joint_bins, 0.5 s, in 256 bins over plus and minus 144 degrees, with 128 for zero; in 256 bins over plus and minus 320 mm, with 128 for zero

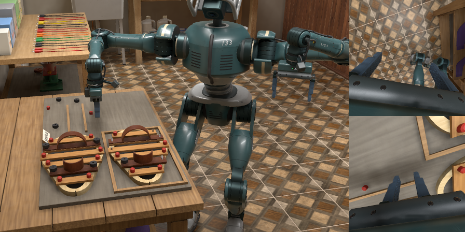R joints 91 96 -98 118 -93 83 -91, 323 -441 86, 1 0 -100, 91 41 1, 32. L joints 117 71 -93 110 107 -108 42, 380 342 274, 0 0 -100, 0 -100 0, 110. Torso joints 254. Base. Camera 1920 357 855, -88 -25 -41, -28 96 0

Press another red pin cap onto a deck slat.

130 148 126 130 126 129 112 74 128 128 128 128 128 128 128 255 128 128 128 128
